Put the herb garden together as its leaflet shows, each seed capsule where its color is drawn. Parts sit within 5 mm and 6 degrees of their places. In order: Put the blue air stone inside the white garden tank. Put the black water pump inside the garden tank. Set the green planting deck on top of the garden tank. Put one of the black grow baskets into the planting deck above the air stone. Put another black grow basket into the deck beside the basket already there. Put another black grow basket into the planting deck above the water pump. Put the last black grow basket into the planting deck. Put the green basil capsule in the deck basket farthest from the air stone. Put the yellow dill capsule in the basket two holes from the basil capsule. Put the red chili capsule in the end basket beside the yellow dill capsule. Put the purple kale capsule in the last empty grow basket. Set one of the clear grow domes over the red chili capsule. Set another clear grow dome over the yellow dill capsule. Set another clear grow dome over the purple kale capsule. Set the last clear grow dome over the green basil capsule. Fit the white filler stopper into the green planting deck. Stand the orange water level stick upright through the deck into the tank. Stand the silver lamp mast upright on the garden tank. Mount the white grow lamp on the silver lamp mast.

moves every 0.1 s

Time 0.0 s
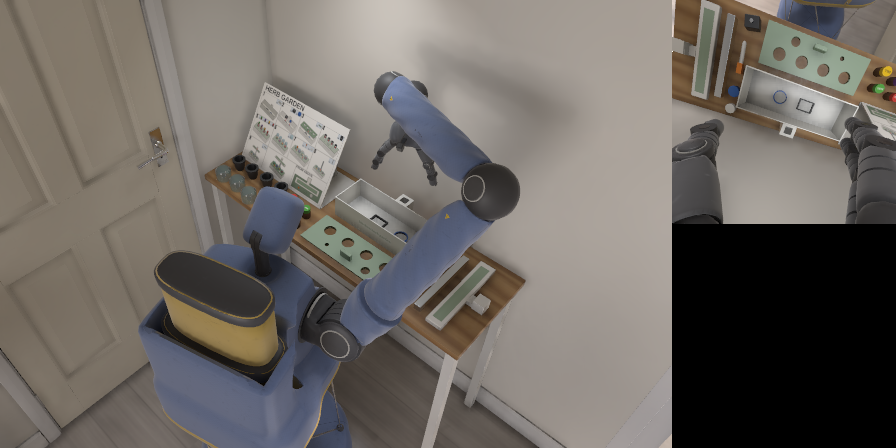C546 R547787582500600499412501548152t500408677i515590678m485590678e574707473

R498499499
B499503500
B495509500
R498498500 B489519500
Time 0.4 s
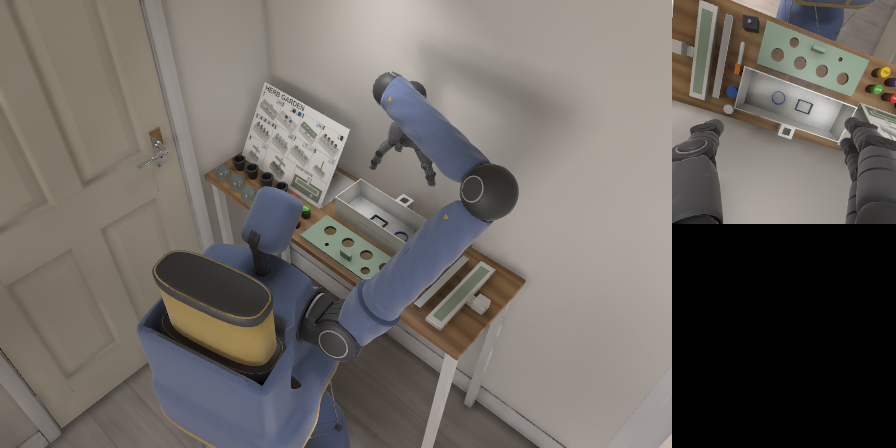C546 R545787582500600499412500548152t500408677i515590678m485590678e573707473

B484528500
B480537500
R498499500 B476544499
B472551499
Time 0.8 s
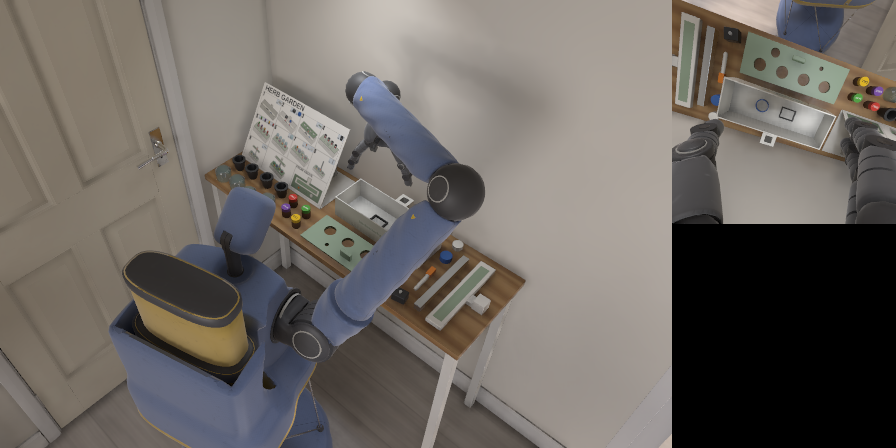C546 R526787582500600499412500548152t500408677i515590678m485590678e556707473

B469556500
B467559500
B466561499
B466561499
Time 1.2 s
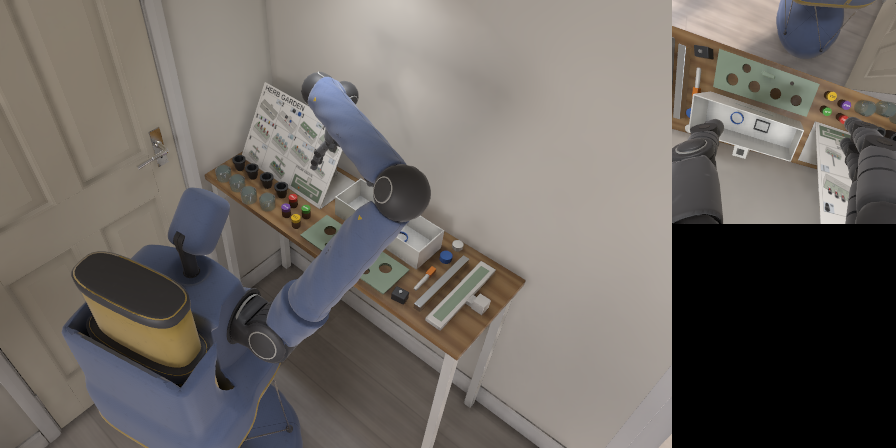C546 R498787581500600499412501548152t500408677i515590678m485590678e528707472

B467560500
B469557500
B471552500
B474546500
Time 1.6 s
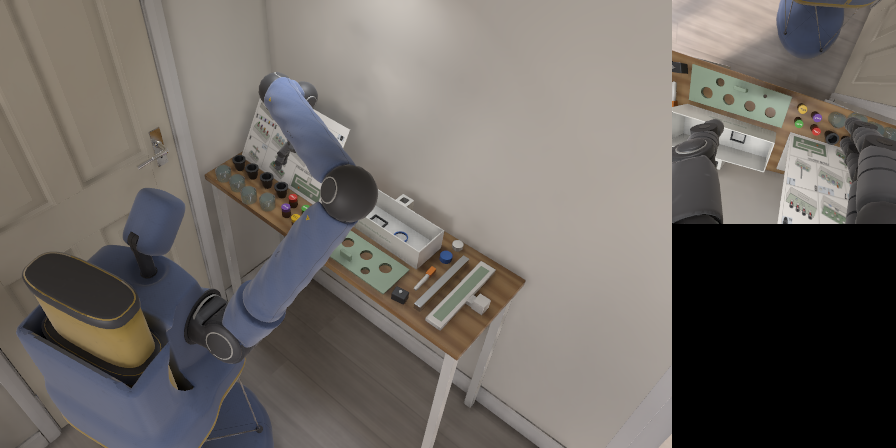C546 R471787581500600499412501548152t500408677i515590678m485590678e501707472

B478539500
B483531499
B489521499
B494512500
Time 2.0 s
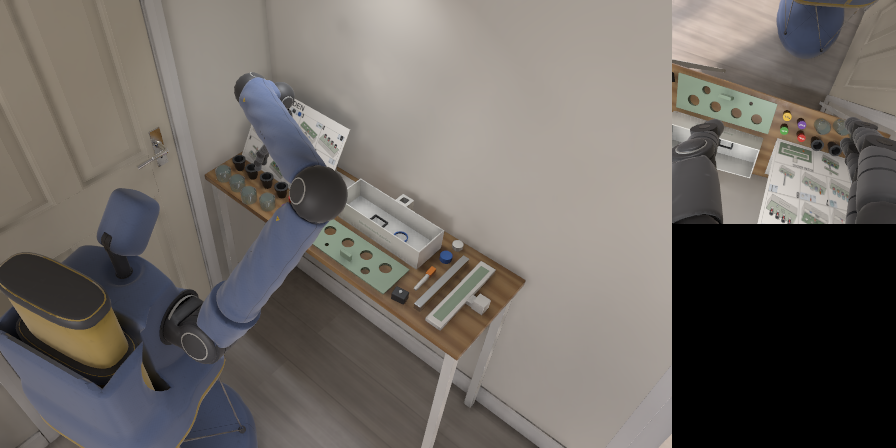C546 R458787580500600499412501548152t500408677i515590678m485590678e486707471

hold
hold
hold
hold
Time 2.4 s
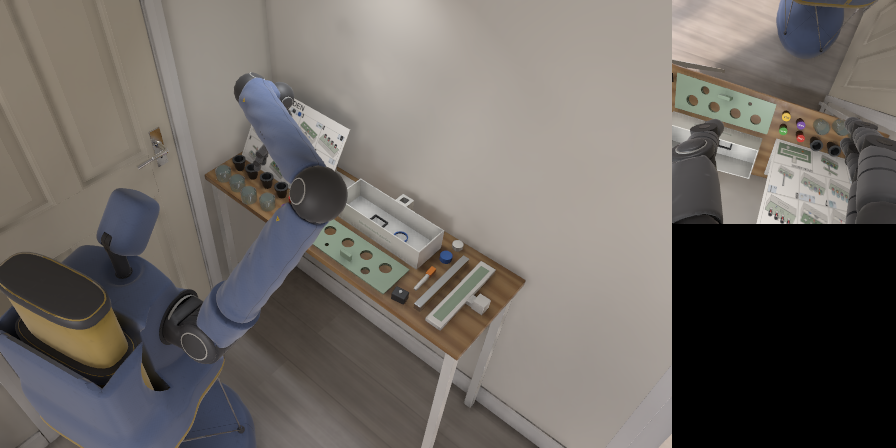C546 R458787580500600499412500548152t500408677i515590678m485590678e484707472

hold
hold
hold
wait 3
Re504499501
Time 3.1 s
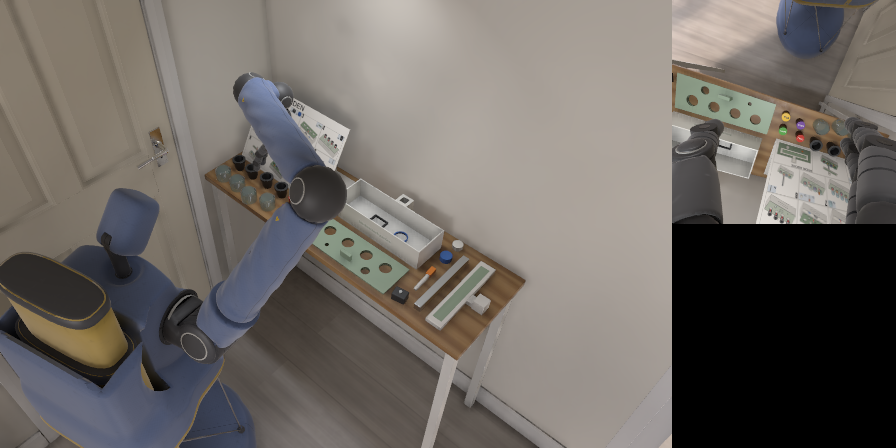C546 R458787580500600499412501548152t500408677i515590678m485590678e484707472

hold
Re507498501
Re508498501
Re509496501
